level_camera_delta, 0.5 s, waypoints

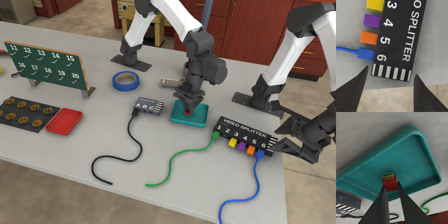R 91 591 630, -25 91 -34, 80 -1 -60, 19. L 349 569 481, -30 94 17, 50 0 87, 75. Camera 1419, 2 69 72, 100 -2 0

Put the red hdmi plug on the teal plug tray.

R500509500500500500515 L500443499500500500500
